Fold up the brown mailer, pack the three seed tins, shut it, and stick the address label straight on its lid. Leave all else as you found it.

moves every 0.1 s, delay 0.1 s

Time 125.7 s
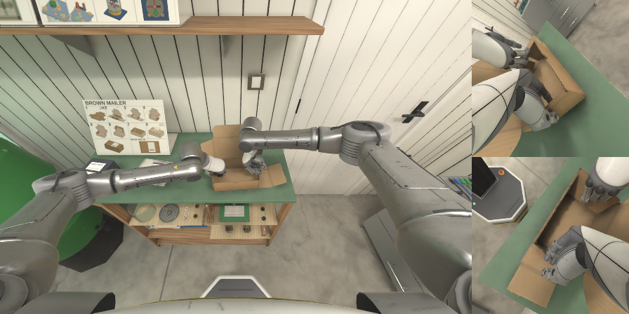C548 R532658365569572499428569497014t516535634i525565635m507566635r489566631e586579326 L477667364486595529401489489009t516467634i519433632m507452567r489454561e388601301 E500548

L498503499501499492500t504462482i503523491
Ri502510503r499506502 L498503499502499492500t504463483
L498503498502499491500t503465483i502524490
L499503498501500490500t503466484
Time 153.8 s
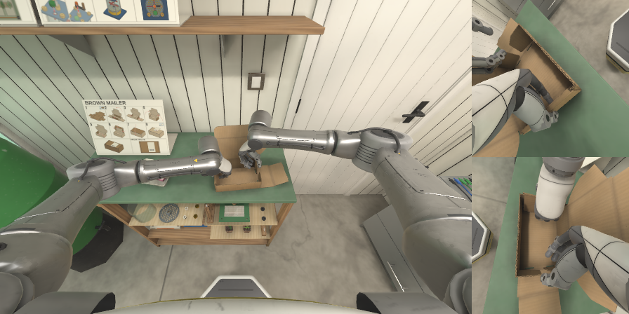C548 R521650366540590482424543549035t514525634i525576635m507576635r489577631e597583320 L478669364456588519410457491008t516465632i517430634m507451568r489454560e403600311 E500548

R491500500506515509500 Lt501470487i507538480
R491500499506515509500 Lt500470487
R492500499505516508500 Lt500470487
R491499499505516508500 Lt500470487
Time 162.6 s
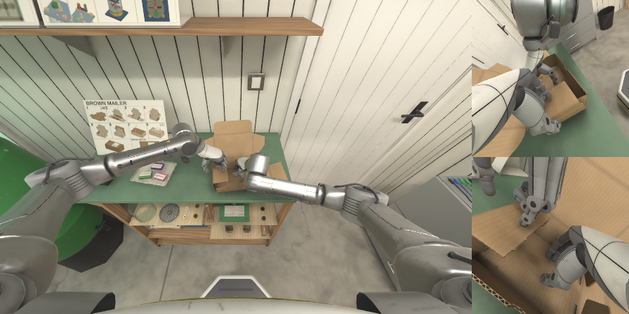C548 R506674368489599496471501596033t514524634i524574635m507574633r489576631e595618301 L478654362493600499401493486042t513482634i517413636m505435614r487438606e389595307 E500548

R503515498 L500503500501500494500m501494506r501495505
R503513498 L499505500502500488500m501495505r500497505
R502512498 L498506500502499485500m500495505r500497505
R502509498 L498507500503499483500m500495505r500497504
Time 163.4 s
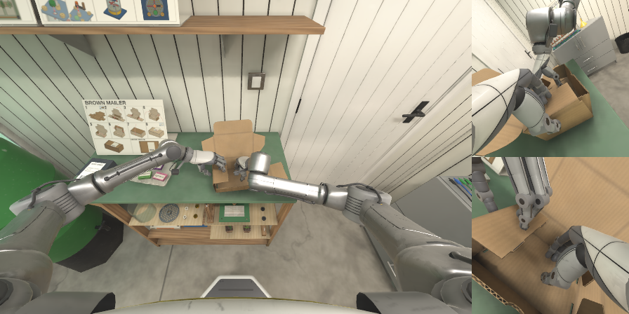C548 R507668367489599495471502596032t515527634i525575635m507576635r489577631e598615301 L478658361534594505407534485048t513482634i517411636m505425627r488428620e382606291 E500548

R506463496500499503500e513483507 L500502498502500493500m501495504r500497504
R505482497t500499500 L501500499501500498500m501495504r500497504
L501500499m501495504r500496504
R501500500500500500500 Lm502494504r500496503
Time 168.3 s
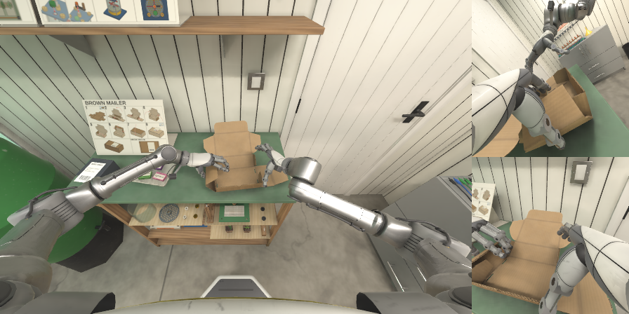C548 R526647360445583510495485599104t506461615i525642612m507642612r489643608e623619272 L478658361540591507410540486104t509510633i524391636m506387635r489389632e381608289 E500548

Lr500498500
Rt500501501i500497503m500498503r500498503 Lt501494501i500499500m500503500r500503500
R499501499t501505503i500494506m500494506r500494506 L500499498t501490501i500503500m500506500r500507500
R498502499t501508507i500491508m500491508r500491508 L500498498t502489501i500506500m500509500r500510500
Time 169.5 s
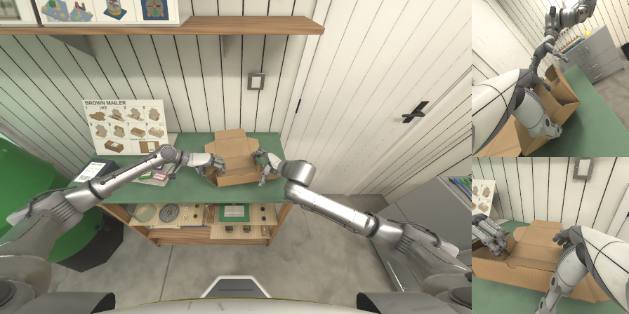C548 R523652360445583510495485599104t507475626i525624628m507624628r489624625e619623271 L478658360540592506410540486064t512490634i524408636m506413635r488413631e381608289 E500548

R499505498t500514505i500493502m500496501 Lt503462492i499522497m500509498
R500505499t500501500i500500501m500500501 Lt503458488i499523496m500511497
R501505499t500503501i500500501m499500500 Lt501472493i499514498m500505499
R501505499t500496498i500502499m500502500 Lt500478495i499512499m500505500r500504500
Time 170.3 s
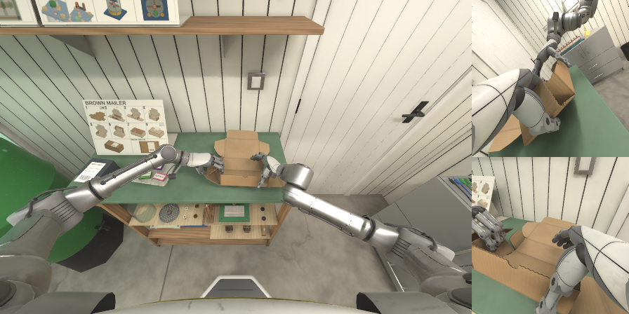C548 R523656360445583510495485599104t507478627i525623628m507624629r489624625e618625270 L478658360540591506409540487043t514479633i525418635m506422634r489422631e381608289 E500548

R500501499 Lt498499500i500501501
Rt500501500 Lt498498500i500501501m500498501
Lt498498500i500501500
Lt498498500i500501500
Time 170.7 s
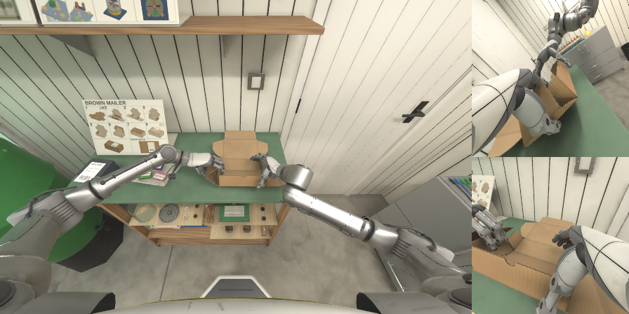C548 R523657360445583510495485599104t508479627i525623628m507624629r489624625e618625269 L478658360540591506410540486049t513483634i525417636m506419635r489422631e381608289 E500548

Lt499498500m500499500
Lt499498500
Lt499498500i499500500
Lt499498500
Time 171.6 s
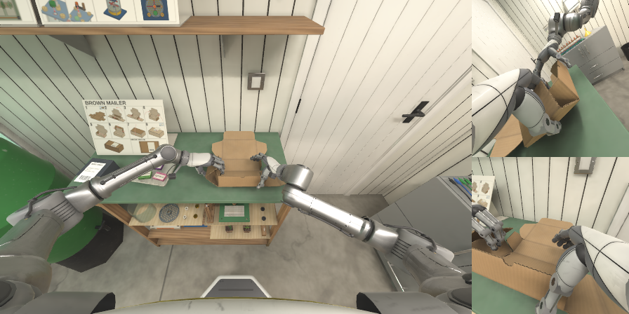C548 R523657360445583510495485599104t508480627i525623628m507624629r489624625e618625269 L478658360540592506410540486051t513484634i525416635m506418635r489422631e381608289 E500548

R502499498500502500500t499490496i500509493m500508493r500509493 Lt500498500
R502499497500503500500t499491493i500510492m500510492r500508493 Lt500498500
R501499497500503500500t499491492i500510491m500511491r500508493 Lt500498500
R502499498500503500500t499493493r500508493 Lt500498500
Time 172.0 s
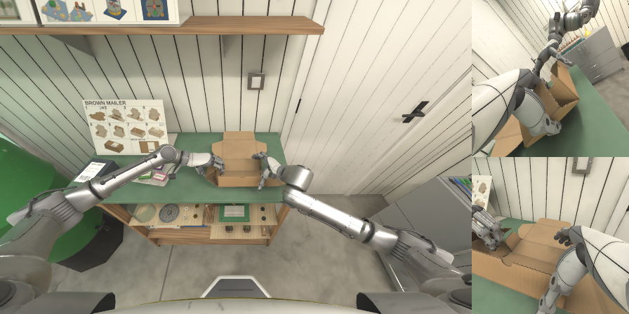C548 R524657360445583512499485599104t506468621i525634620m507634620r489633617e617627268 L478658360540592506410540486051t513485634i525416635m506418635r489422631e381608289 E500548

R502499498501503500500m500504496 Lt500498500
R502499498501503500500 Lt500498500
R502499497500503500500 L500500497502500500500t500498500
R502499497 L500503494507500500500
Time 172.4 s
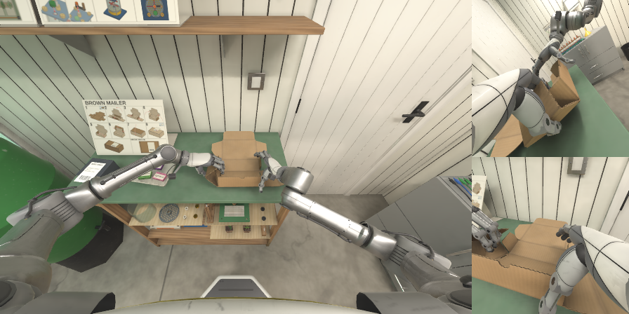C548 R525656359446583515503484599104t506462616i525639615m507640615r489640611e616629265 L478658360540591506410540486052t513485634i525416635m506418635r489422631e381608288 E500548

R501499498500501500500 L500506490511500500500
R501499498500502500500 L501508489513500500500
L501509489514500500500
L500509489515500500500
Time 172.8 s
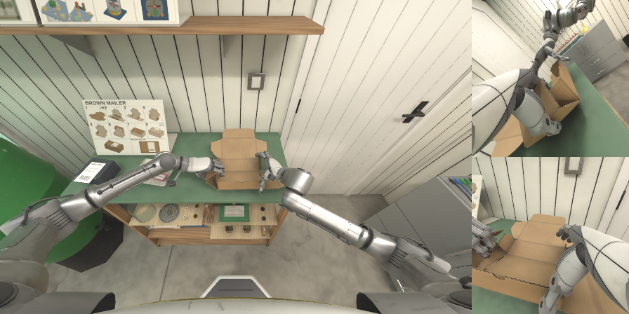C548 R525656359446583516506484599104t506462615i525639615m507640615r489640611e615630264 L478661357540589521410542493052t513485634i525416635m506418635r489422631e378612281 E500548

L500510490514500500500
L500510491512500500500
L501508493510500500500
hold
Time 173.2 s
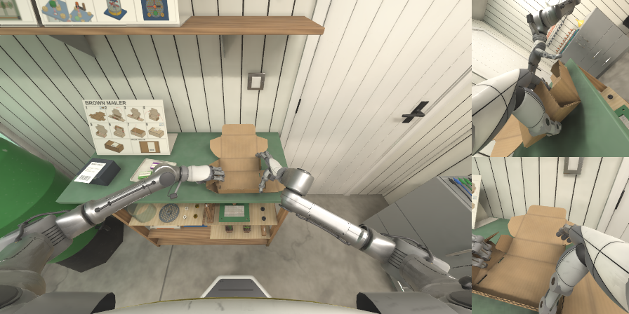C548 R525656359446583516506484599104t506462615i525639615m507640615r489640611e615630265 L478665354540583538410543501052t513485634i525416635m506418635r489422631e377617273 E500548

hold
L500499499501500500500
hold
R500499499498500500500
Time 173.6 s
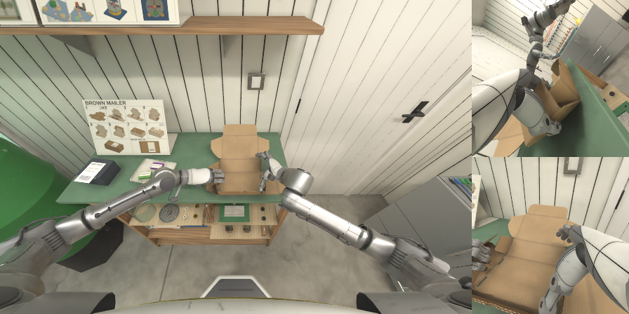C548 R525656359446583516506484599104t506462615i525639615m507640615r489640611e615630264 L478666354540582541410543503052t513485634i525416635m506418635r489422631e377617273 E500548

R500498501492501500500e505488517
R500499502487501501500
R500501502487500501500
R500502501490500500500
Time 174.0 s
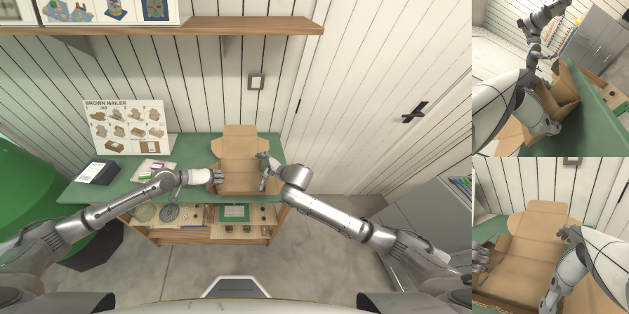C548 R525657359445584505507498600104t506462615i525639615m507640615r489640611e617624272 L478666354540582541410543503052t513485634i525416635m506418635r489422631e377617273 E500548

R500504499494500500500
R500505497
R500504493501500500500
R500502491503500499500
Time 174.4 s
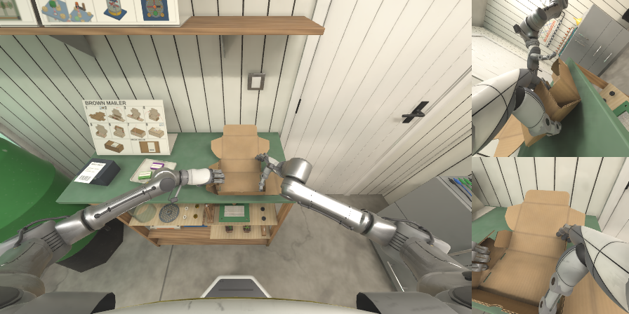C548 R525659359445584499507505600104t506462615i525639615m507640615r489641611e617624273 L478666354540582541410543503052t513485634i525416635m506418635r489422631e377617272 E500548

R500503491506500499500
R500506491509500500500
R500507492511500500500
R500506493510500499500
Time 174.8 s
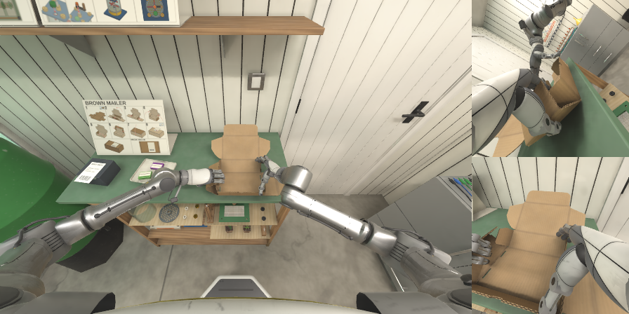C548 R525661356446584508507495600104t506462615i525639615m507640615r489641611e616629264 L478666354540582541410543503052t513485634i525416635m506418635r489422631e377617273 E500548

R500504496
Rt500500499
Rt500504503i500498501m499499500r500496504
Rt499505504i500497502m499498501r500494506
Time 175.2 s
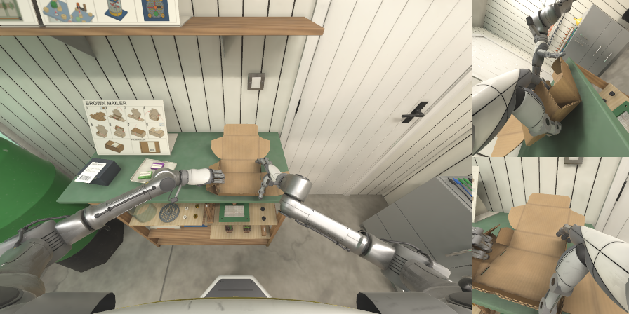C548 R525662355447584513507489599104t506460614i525639615m507640615r489641611e615631262 L478666354540582541410543503052t513485634i525416635m506418635r489422631e378617273 E500548

R501501501t499505504
R500500504t499505504
R500499506500501501500t499505503
R500500506499502501500t499505503
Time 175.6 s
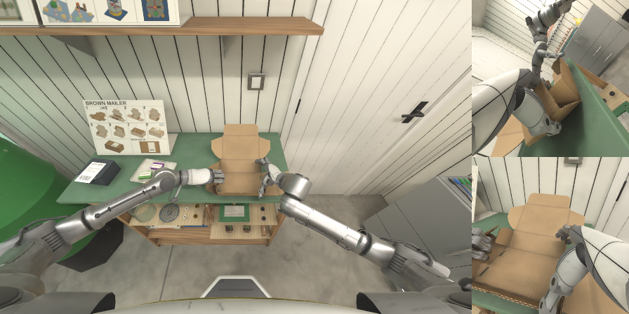C548 R525662356447584513507489599104t506461615i525636617m507638616r487637616e614631263 L478666354540582541410542503052t513485634i525416635m506418635r489422631e377617273 E500548

R500502504497501500500t499504503
R500505501496500500500t499504503i500499501m499499501r501497502
R500506500496500501500t499504503i500498502m499498502r501496502
Rt499504503
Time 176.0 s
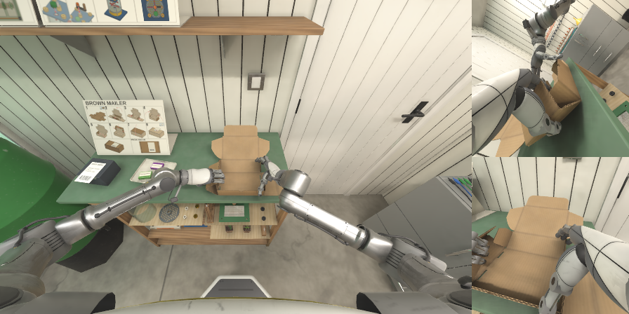C548 R525662357446584510508494599104t506462616i525635618m509639615r487636616e614630266 L478666354540582541410542503052t513485634i525416635m506418635r489422631e377617273 E500548

Rt499503502i499500500
R500504499t500502501i500501499m496498501
Rt500501501i500502499
Rt499504503i500499500
R501503498t499505504m496497502
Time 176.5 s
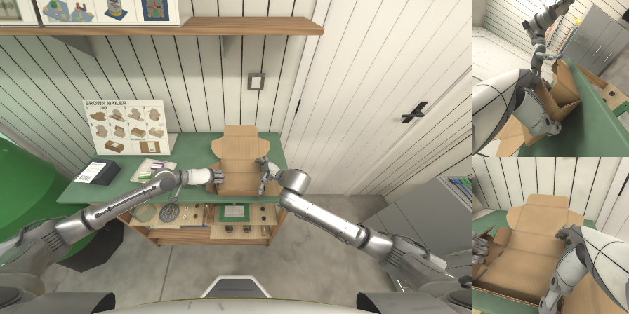C548 R525662357446584509508495600104t506462615i525636618m510639615r487635616e614630266 L478666354540582541410542503052t513485634i525416635m506418635r489422631e378617273 E500548

R501502497501500500500t499505504e502500498
R502501496502500500500t499504503
R502500495502501501500t499504502
R502500496502500501500t499503502
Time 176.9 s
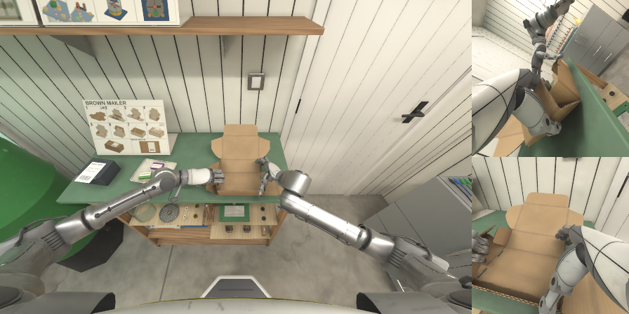C548 R526662356447584511508493599104t506464617i524634618m509638617r487634617e615630264 L478666354540582541410543503052t513485634i525416635m506418635r489422631e378617273 E500548

R502500496502500500500t499503502i500500501r502498502
R502499497502500500500t499503502i500499501m498499501
R502499498t499503501
Rt500506503i500496503m499496503r502497502
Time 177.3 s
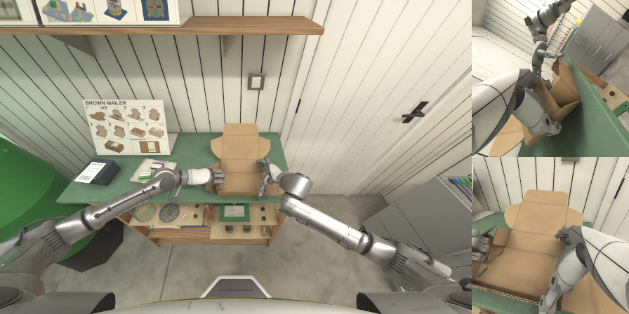C548 R526661355447584513509491599104t506465618i524633619m508636618r487633618e616630262 L478666354540582541410543503052t513485634i525416635m506418635r489422631e377617273 E500548

Rt499505503r502495503
R501500499t499504503
Rt499504503i500498502m498498502r502496503
Rt499504502m498498502
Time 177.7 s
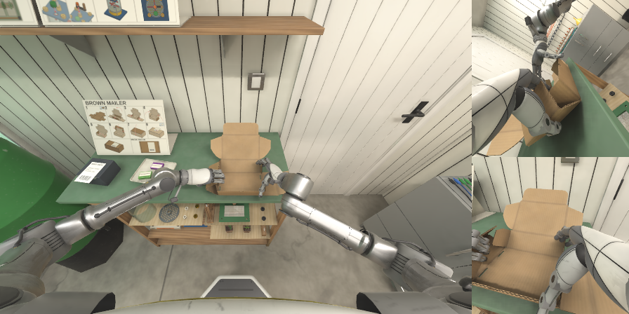C548 R527661355447584513509490599104t506469621i524630622m508633620r487631620e616630262 L478666354540582541410543503052t513485634i525416635m506418635r489422631e377617273 E500548

Rt499504502r502496502
Rt499504502i500499501m498498502
Rt499504502r502496502
Rt499503501
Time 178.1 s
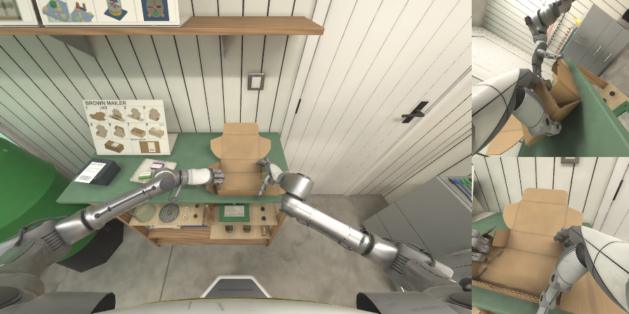C548 R527661355447584513509490599104t507471622i524628624m508632622r487629622e616630262 L478666354540582541410543503052t513485634i525416635m506418635r489422631e377617273 E500548

Rt499503501
hold
hold
hold
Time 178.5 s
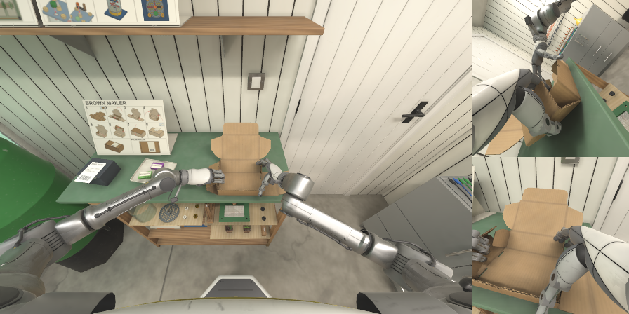C548 R527661355447584513509490599104t507472622i524628624m508631623r487629622e616630262 L478666354540582541410543503052t513485634i525416635m506418635r489422631e378617273 E500548

hold
R500502498501500500500
hold
hold
R501502499
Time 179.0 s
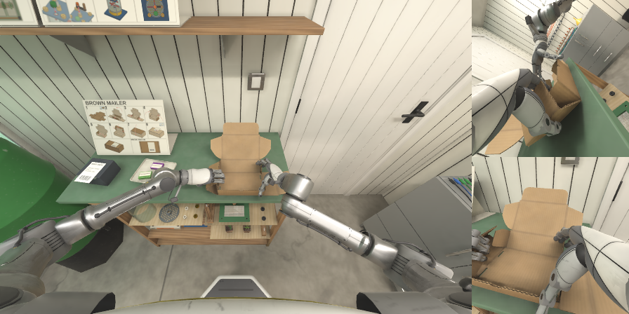C548 R527661355447584514509489599104t507472622i524628624m508631623r487628622e616631262 L478666354540582541410543503052t513485634i525416635m506418635r489422631e377617273 E500548

R501502498
hold
Rt499501501
Rt499501501
R501501498t499501500
Rt499502502i500499501m498498501
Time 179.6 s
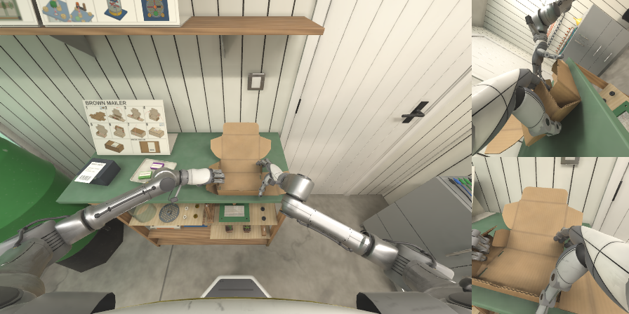C548 R527661354447584514509489599104t507473623i524628624m508631623r487628622e616630261 L478666354540582541410543503052t513485634i525416635m506418635r489422631e378617273 E500548

Rt499502502
R501501498t499501501i500498501r501497502
Rt499502501i500496502m498496502r501495503
R500501498500499501500t499505503i500495503m498495503r501494503
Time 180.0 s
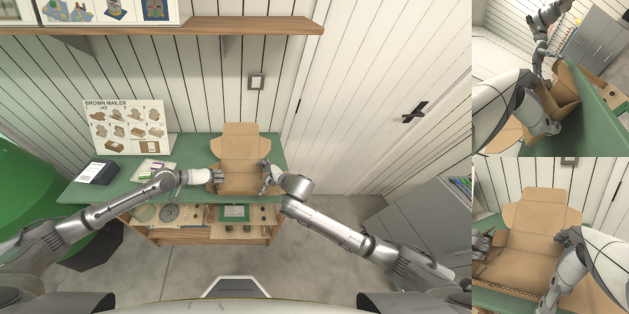C548 R527661354447584514509489599104t507475626i524626625m508630623r487628623e616631260 L478666354540582541410543503052t513485634i525416635m506418635r489422631e377617273 E500548

Rt499507503m498495503
R500501498500500500500t499507502i500497501
Rt499506502i500498501m498497501
Rt498506502i500497501m498497501r501497502
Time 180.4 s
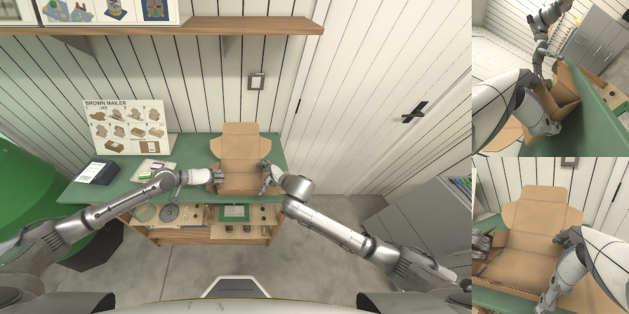C548 R528661354447583515508487599104t508482629i524621628m508626626r487625625e616631260 L478666354540582541410543503052t513485634i525416635m506418635r489422631e377617273 E500548

R500501499t498506502m498497502
Rt498507501i500497501m498496501
Rt498507501m498496501
R500501498t498507501i500497501m498496501r501497501
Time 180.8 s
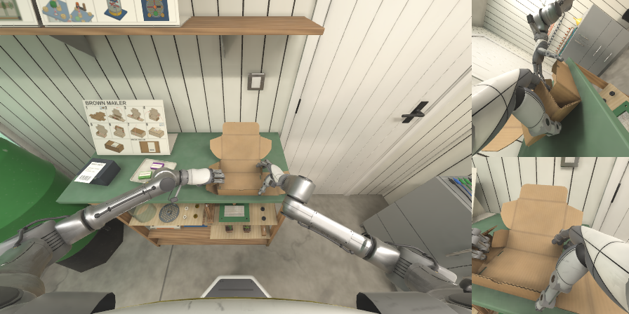C548 R528661354447583515508487599104t509488631i524618629m508624627r487624626e616631260 L478666354540582541410542503052t513485634i525416635m506418635r489422631e377617273 E500548

Rt499511501i500492504m498492504r501494503
Rt498511501r502493504
Rt498510501i500494503m498493504
Rt498512502i500492504m498489506r501494503
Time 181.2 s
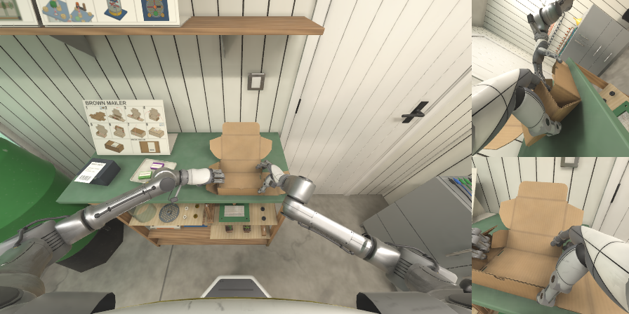C548 R528661354447583516508487599102t510496632i524610633m509619630r487620629e616631259 L478666354540582541410543503052t513485634i525416635m506418635r489422631e377617273 E500548

Rt499515502i500490504m497489505r501492502
Rt499514502r501491502
Rt498504501i500499501m498496501
Rt497496501i501503500m498498501r501493501
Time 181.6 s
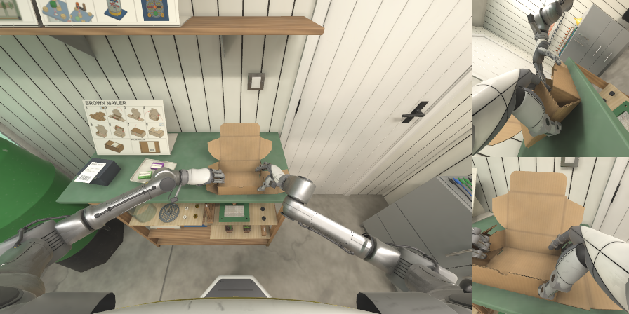C548 R528661354447583515508487599082t511506635i524600637m508609635r487613631e616631259 L478666354540582541409542502053t513486634i525416635m506418635r489422631e377617273 E500548

Rt499500501i501500500m498493501r502492501
R500501498t499499500i500497499m498494501r502490501
R500501497t499498499i500498499r502489500
R500501497498500501500t499497499i500501499m499499500
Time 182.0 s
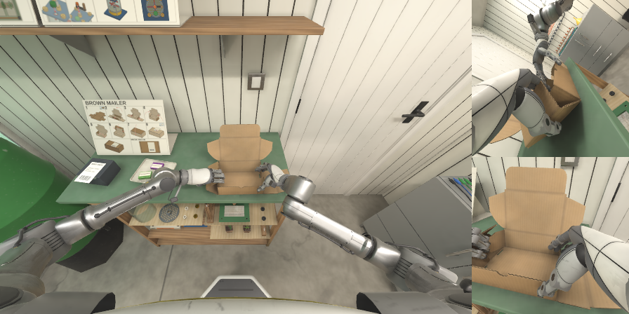C548 R528661353447583515508488599083t511503635i525600637m508604636r487607631e616631259 L478666354540582541409542502053t513486634i525416635m506418635r489422631e377617273 E500548

R500502496t499497499i500502499
R500502496498499500500
R500502496498499500500t499492498i500516496m498513497r501514498
R500502497498500501500t498487496m498514497r501517497
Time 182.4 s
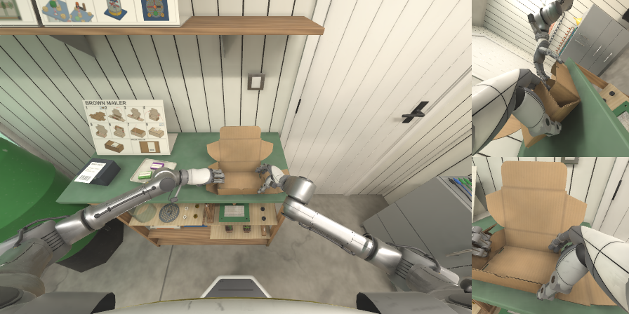C548 R528662352447584513508490599089t510498634i525603635m509604635r488603631e617630259 L478666354540582541410542502053t513486634i525416635m506418635r489422631e377617273 E500548

R501502497497500501500 L501499499
R501503497t500501501i500495502m497493502r502495502
R501503498498500500500t500503502i500496503m496492504r502494504
Rt500499500i500501500m496497502r502497502
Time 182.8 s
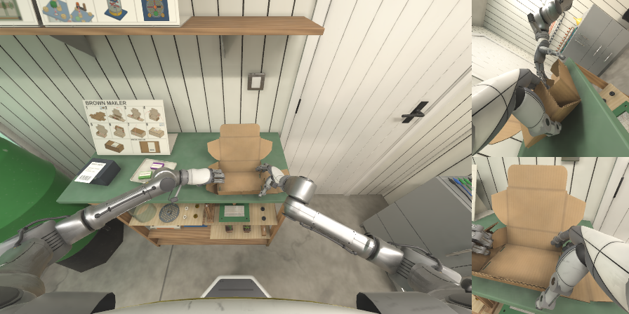C548 R528662351446584511508491599104t509489632i525613634m509613634r487615630e618630259 L478666354540582541410542502053t513486634i525416635m506418635r489422631e378617273 E500548

Rt499494497i500506497m495505499r503504499
R500499499500500500500m495507497r503505497 L500499499500500500500
Rm494506497r503504497
R500500500m494503498r504502498
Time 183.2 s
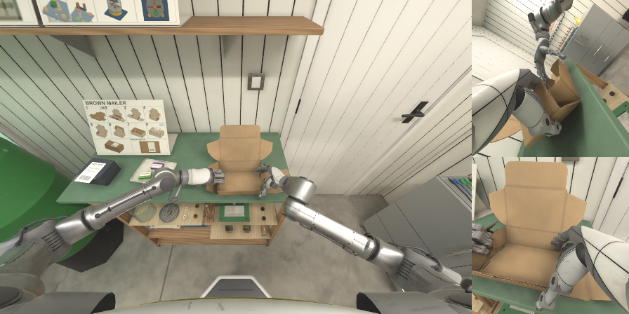C548 R528662351447584512508491599104t508485630i525618632m509619632r487619629e617630259 L478666354540582541409542502052t513486634i525416635m506418635r489422631e377617273 E500548

L501499499
Rm494499500
Rr505499500
R500502499499500501500m493498501
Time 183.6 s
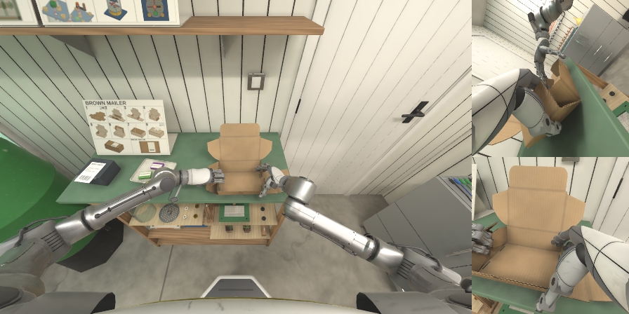C548 R528662351447584512508491599104t508484630i525618631m508621631r487621627e617630259 L478666354540582541409542502053t513486634i525416635m506418635r489422631e377617273 E500548

R501504498497500501500m493497501r506499501 L500500501
R501505497496499501500r506498501 L501501501501501500500
Rr506498501
Rm492498501 L501500500
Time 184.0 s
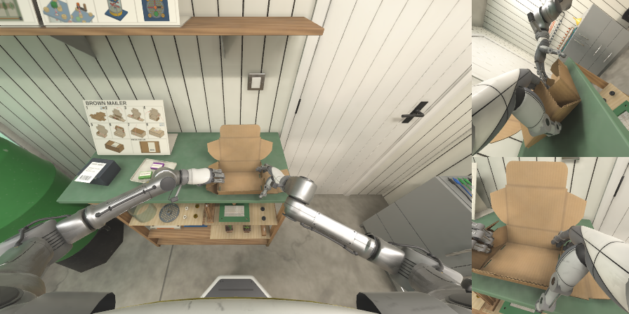C548 R528662351447584510507492599104t508484630i525618631m508619631r487621628e618629260 L478666355540582541409542503053t513486634i525416635m506418635r489422631e378617274 E500548

Rm492498501r507497501
hold
Rm491498501
R500505499498500501500r508497500
R500506497
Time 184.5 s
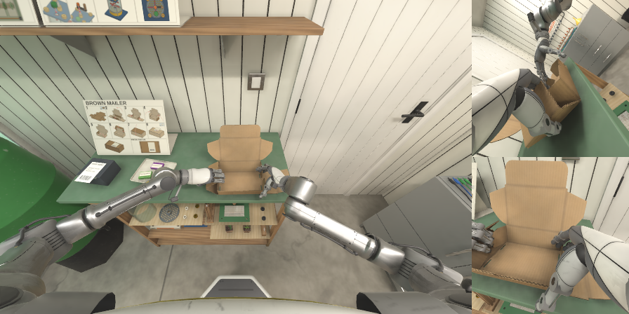C548 R528662351447584511507492599104t508484630i525618631m508618632r487620628e618630259 L478666355540582541409542503053t513486634i525416635m506418635r489422631e378617274 E500548

R499507496
R499507496498500501500m490499500
R500507497499500501500m490500500r509497500
R500507498
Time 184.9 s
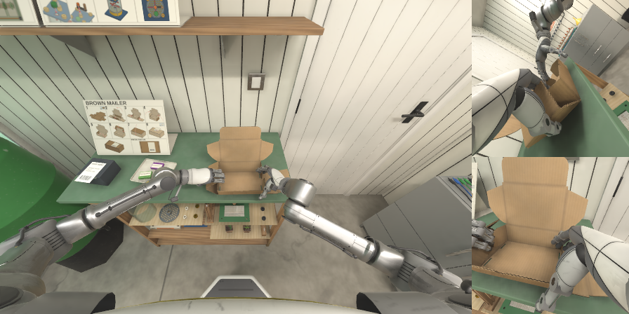C548 R528664349447584512508491599104t508484630i525618631m508617632r487620628e617631257 L478666355540582541409542503053t513486634i525416635m506418635r489422631e378617274 E500548

R500506498m489501500r509496501
R500506498
hold
Rr510495501
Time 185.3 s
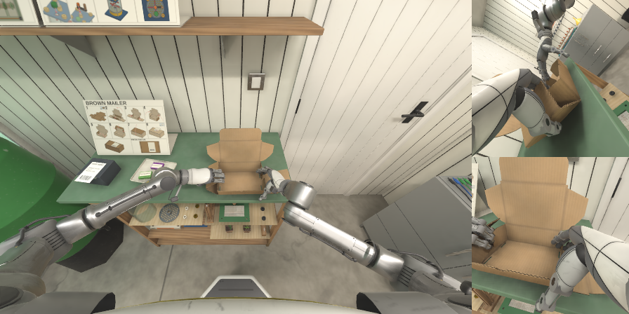C548 R528664349447584513508489599104t508484630i525618631m508618632r487621628e617632256 L478666355540582541409542503053t513486634i525416635m506418635r489422631e378617274 E500548

Rm488501500r510494501
hold
Rm488502499r510493501
Rr511492501
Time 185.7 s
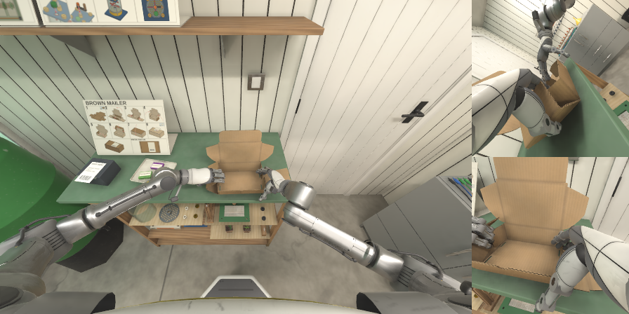C548 R528665349447584513508490599104t508484630i525618631m507617633r487622628e617632255 L478666355540582541409542503053t513486634i525416635m506418635r489422631e378617274 E500548

hold
Rt502518504r510491501
Rt504526506r510491502
Rt503523505
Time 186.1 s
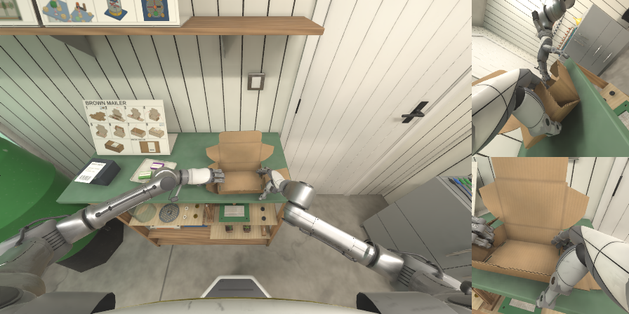C548 R528665349447584512508490599102t510499634i525618631m507617633r487622627e617632256 L478666355540582541409542503053t513486634i525416635m506418635r489422631e378617274 E500548

Rt502515502
Rt501508500
Rt501507499
Rt502509499
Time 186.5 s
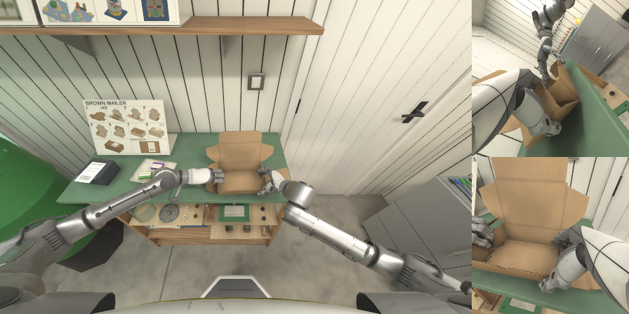C548 R528665349447584512508490599086t513516635i525618631m507617633r487622627e617632256 L478666355540582541409542503053t513486634i525416635m506418635r489422631e378617274 E500548

Rt501508499
Rt501507499
Rt501505499
Rt501504498
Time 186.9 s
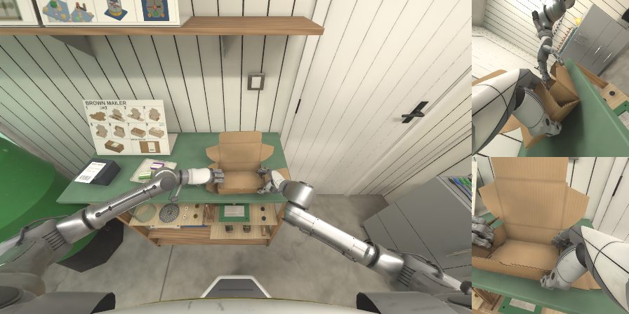C548 R528665349447584512508490599079t514523634i525618631m507617633r487622627e617632256 L478666355540582541409542503053t513486634i525416635m506418635r489422631e378617274 E500548

Rt501504498
Rt501505498
Rt501505499
hold
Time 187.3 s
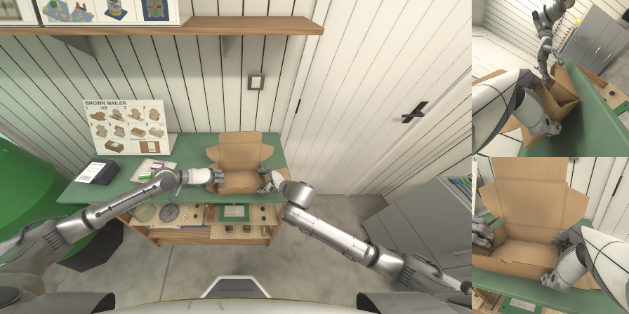C548 R528665349447584512508490599076t515526633i525618631m507617633r487622627e617632256 L478666355540582541409542503053t513486634i525416635m506418635r489422631e378617274 E500548

hold
hold
Rt500502502
Rt501505502
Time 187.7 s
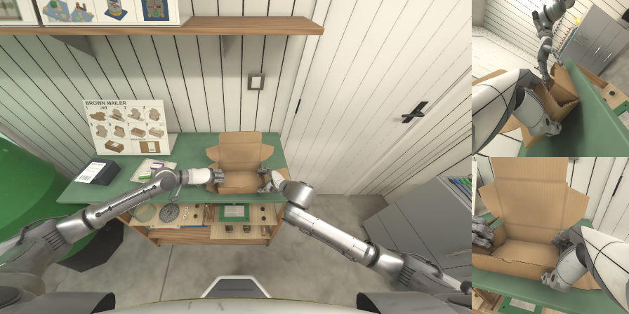C548 R528665349447584512508490599075t515526633i525618631m507617633r487622627e617632256 L478666355540582541409542503053t513486634i525416635m506418635r489422631e378617274 E500548

hold
hold
Rt500502500
Rt500501500
